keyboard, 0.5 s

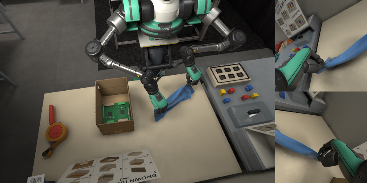R 129 806 371, 0 100 -1, 64 -1 -76, 0, tips 17 45 122, 22 60 125, 5 58 124, -12 53 121, -27 56 109. L 327 808 537, 0 100 1, -65 0 76, 0, tips 12 -43 125, 21 -52 126, 1 -52 126, -13 -47 122, -28 -49 109. Base. Camera 1711, 0 86 51, 100 0 0

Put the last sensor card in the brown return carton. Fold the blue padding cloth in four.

R> a3 r42 s15 e3 L> d6 r42 s26 e3
